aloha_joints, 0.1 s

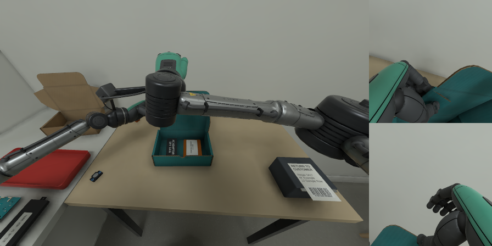R joints 98 19 -79 117 4 -98 80, 553 48 313, 76 0 -65, 65 0 76, 50, tips 15 14 124, 21 79 126, 4 79 125, -13 80 122, -27 82 110. L joints 56 58 -50 107 89 -24 57, 582 84 170, 5 -94 -34, -100 -5 0, 2, tips 15 -33 123, 21 -48 125, 4 -51 125, -12 -54 120, -28 -87 110. Torso joints 195. Base. Head 0 29. Camera 173 0 452, 77 0 -63, 0 -100 0
[0.970, 1.007, -0.872, 1.869, 1.554, -0.412, 0.991, 0.02, 0.015, -0.033, 0.123, 0.021, -0.048, 0.125, 0.004, -0.051, 0.125, -0.012, -0.054, 0.120, -0.028, -0.087, 0.110, 1.703, 0.338, -1.370, 2.036, 0.076, -1.707, 1.389, 0.52, 0.015, 0.014, 0.124, 0.021, 0.079, 0.126, 0.004, 0.079, 0.125, -0.013, 0.080, 0.122, -0.027, 0.082, 0.110, 0.195, 0.000, 0.000, 0.000, -0.001, 0.501]

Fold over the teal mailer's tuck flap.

[0.972, 1.007, -0.873, 1.871, 1.550, -0.414, 0.996, 0.00, 0.019, -0.062, 0.110, 0.019, -0.027, 0.114, 0.005, -0.042, 0.120, -0.012, -0.055, 0.120, -0.028, -0.088, 0.110, 1.708, 0.330, -1.416, 1.910, -0.031, -1.564, 1.422, 0.52, 0.015, 0.014, 0.124, 0.021, 0.079, 0.126, 0.004, 0.079, 0.125, -0.013, 0.080, 0.122, -0.027, 0.082, 0.110, 0.195, 0.000, 0.000, 0.000, -0.002, 0.501]
